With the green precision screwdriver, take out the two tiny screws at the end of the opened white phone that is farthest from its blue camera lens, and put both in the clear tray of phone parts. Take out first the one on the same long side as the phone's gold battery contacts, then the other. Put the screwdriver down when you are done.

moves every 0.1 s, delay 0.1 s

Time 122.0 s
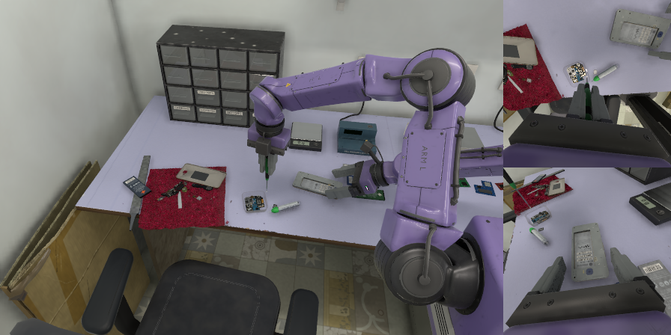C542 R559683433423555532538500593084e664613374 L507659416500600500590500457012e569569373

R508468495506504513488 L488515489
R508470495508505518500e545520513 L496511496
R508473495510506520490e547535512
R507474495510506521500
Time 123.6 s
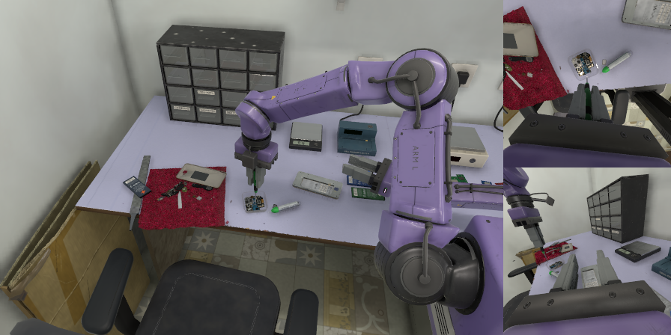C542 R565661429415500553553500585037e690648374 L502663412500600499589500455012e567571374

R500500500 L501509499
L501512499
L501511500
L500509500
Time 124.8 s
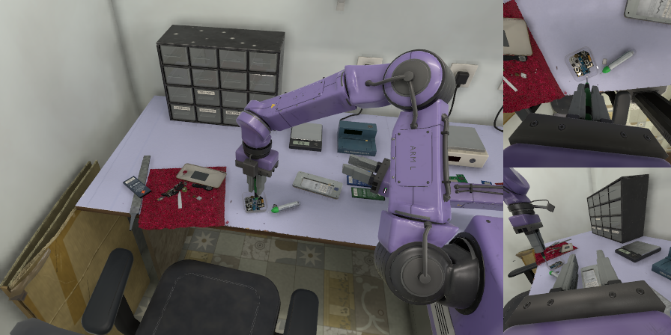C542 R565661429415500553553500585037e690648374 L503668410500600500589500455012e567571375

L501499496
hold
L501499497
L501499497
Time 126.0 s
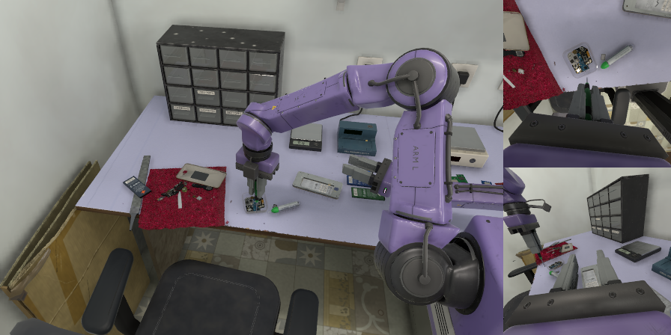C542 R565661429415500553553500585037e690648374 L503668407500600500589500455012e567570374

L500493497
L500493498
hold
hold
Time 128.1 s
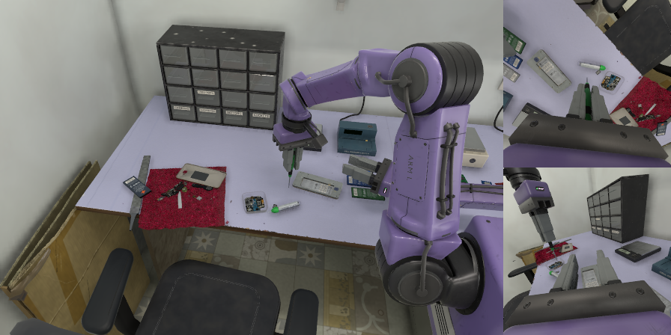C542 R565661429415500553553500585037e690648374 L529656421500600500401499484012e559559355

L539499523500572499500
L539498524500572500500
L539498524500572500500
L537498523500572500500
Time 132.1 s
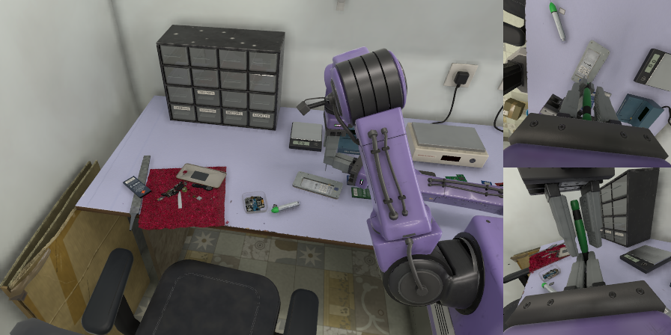C542 R552661436415500553553500585008e674651372 L553655436500600500509500600029e541565361

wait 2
L500495500
L500488500
L500478500
R500499499 L501469500
L500462500
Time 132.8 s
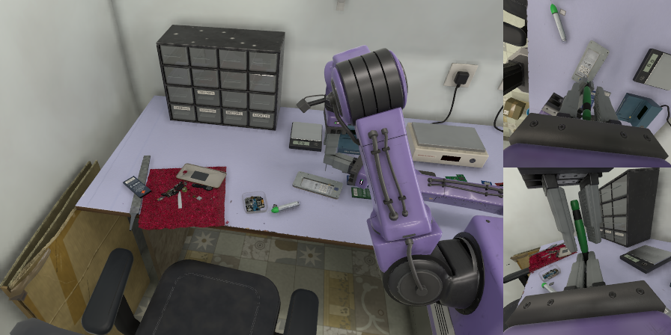C542 R552661437415500553553500585008e674651372 L553653436500600500509500600029e541564360

L501458500
L500464499
R500500500e499511495 L500476499
Re498518492
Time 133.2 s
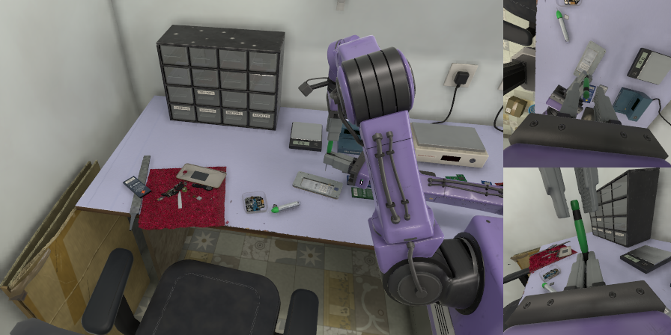C542 R552661436415500553553500585008e674651373 L553641436500600500509500600029e541562356

Re497523489
Re496522489
Re496519490
Re496517491
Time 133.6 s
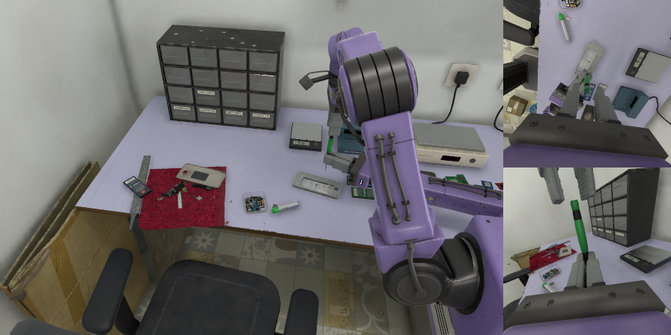C542 R551661436415500553553500585008e673658369 L553638436500600500509500600029e542562355

Re496515491
Re496514491
R501500499500500499500e499509494 L500497500
R506502496498500496500e509498503 L500491500
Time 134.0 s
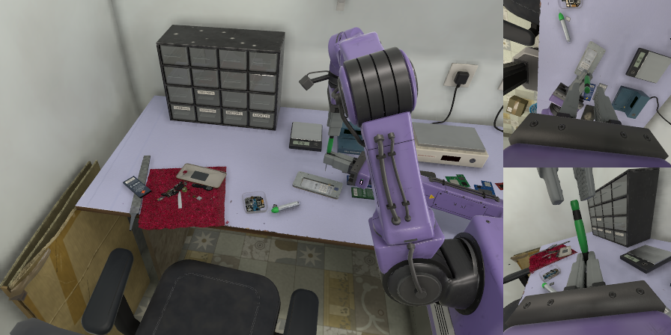C542 R552661436415500553553500585008e672662367 L553638436500600500509500600029e542562355

R511504491495500491500e520483513 L501486500
R518507486491500485500e533464522 L501487500
R524509482489500481500e536447527
R528512480487500478500e534435527
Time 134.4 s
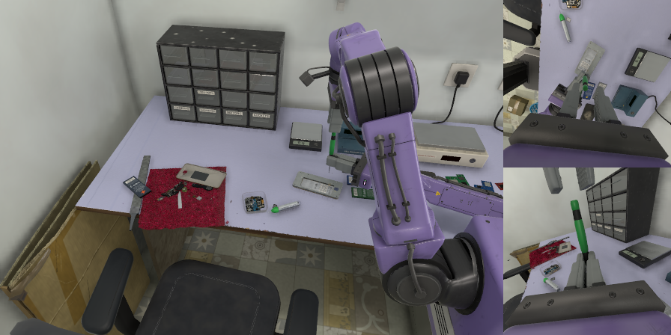C542 R555662434416511553553500585008e679655371 L553634436500600500509500600029e542561354

R529514480486500477500
R530514480486500477500
R530513480486500477500
R531513479486500477500
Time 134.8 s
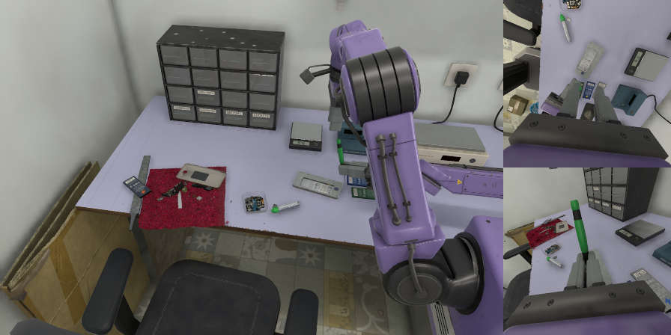C542 R564666427421537549553500585008e688634377 L553634436500600500509500600029e542561354

R530512479486500477500
R530512479486500477500
R529512479486499477500
R529511479486499477500
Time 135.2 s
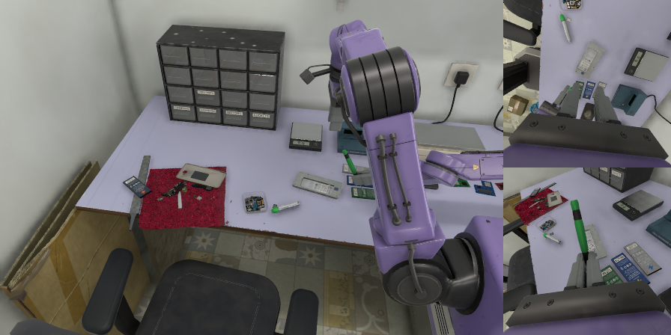C542 R572669421431559543553500585008e689621378 L553634436500600500509500600029e542561354

R529511478486499477500
R529511478486500477500
R529511478487500477500
R529511479487500477500
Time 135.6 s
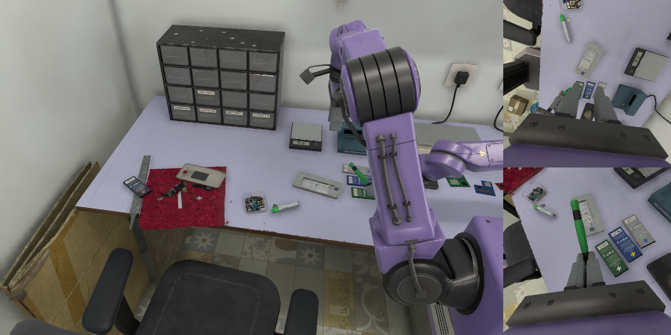C542 R582674413451582530553501585008e688609376 L553634436500600500509500600029e542561354

R529510479487500477500
R529511479486500477500
R530512479486500477500
R531515481487500477500
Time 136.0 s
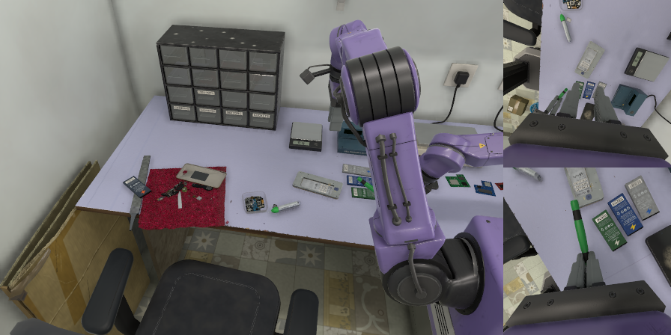C542 R590677407469593519552500585008e685605375 L553634436500600500509500600029e542561354

R532518482488500479500
R532521487490500482500
R528523491492500487500
R521523496495500491500
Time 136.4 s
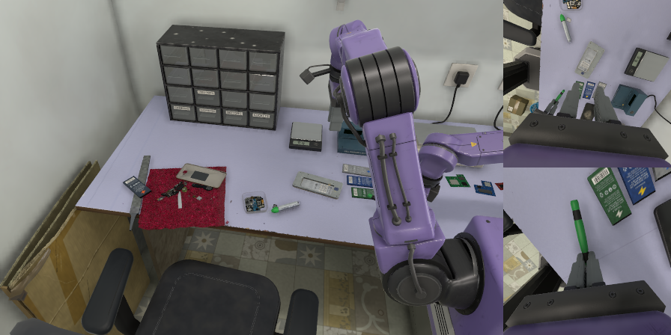C542 R601683401494600504552500585008e681604375 L553634436500600500509500600029e542561354

R513520498497500495500
R507516499
R503510499
R501506499
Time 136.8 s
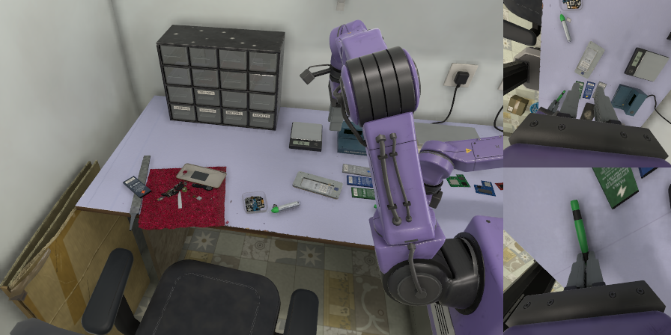C542 R605689400500600500552500585008e680606375 L553634436500600500509500600029e542561354

hold
hold
hold
R500500500500500500518
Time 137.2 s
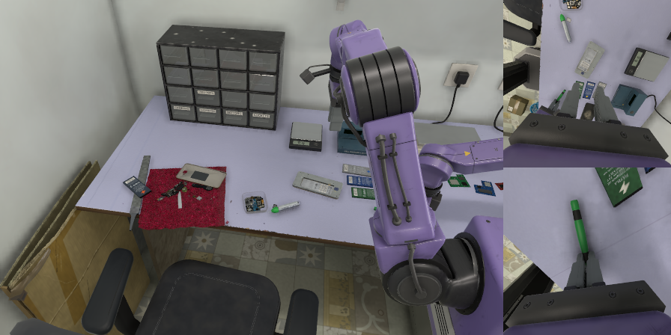C542 R605690400500600500552500585008e680606375 L553634436500600500509500600029e542561354

hold
hold
hold
hold
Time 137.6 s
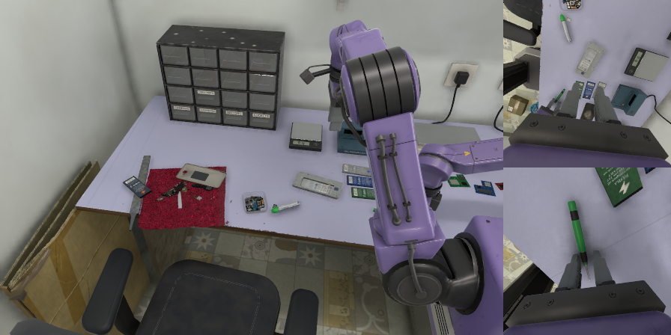C542 R605690400500600500552500585026e680606375 L553634436500600500509500600029e542561354

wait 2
R500495500
R500487500
R500477500
R500468500500500500505 L500500500500500500506
R504460500501502501500 L500504500501502503500
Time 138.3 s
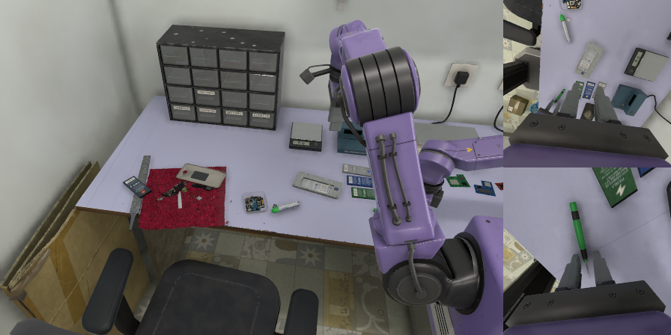C542 R605685400500600500552500585029e681603375 L553634436500600500509500600033e542561354

R509456501503504503514 L500511500501503507512
R519458502506507506500 L501521499503506512500
R528465501509510509511 L502530499504507517510
R536472502511512512500 L503536499505509520500
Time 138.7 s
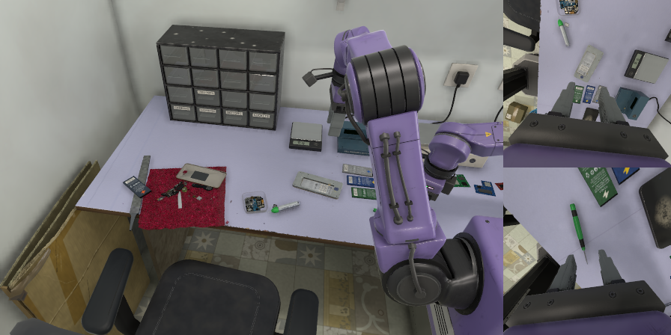C542 R610672401495600506557498582054e690596372 L553639436490599502513499599055e546560355

R539477501512514513511 L503538499505509522510
R540480502513514513500 L502539499505510522500
R540480502513515513512 L502539499505510522510
R540480502513514513500 L502540498506510522500
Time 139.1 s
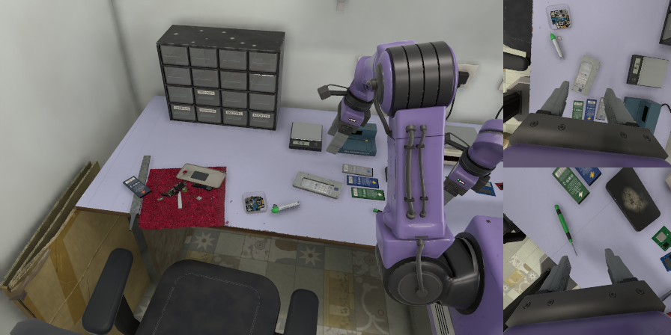C542 R622665401483596521570496572077e710593365 L554652435468594510524498597075e558560357

R540480502513514513511 L502540498506510522509
R541480502513514513500 L502542498506510522500
R541480503513514513506 L502545498505510522500
R537482503512513512500 L500545499504508517500e552525521
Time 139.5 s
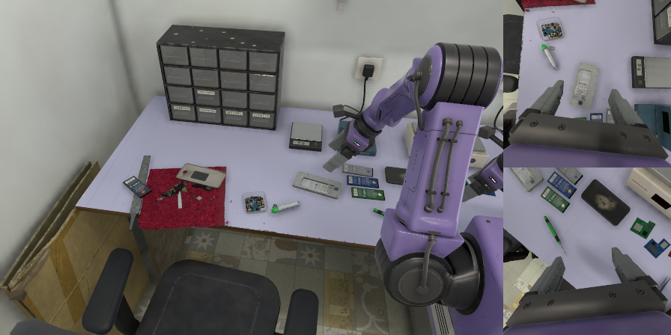C542 R635658402474589538580498559094e727593354 L554665435448583520535499594084e576563362

R531485502510511510500 L498543500502505511500e531524523
R521490501507508507500 L497532501e511517519
Le502509512
hold
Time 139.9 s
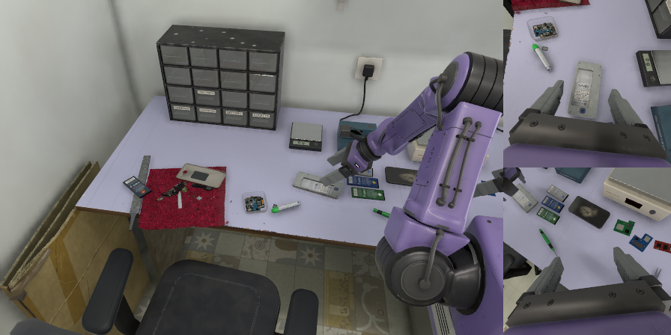C542 R643655402471582549586500551094e737596346 L554676435441577524539501592084e584569368

R501499500 L500502500
hold
hold
L495504502
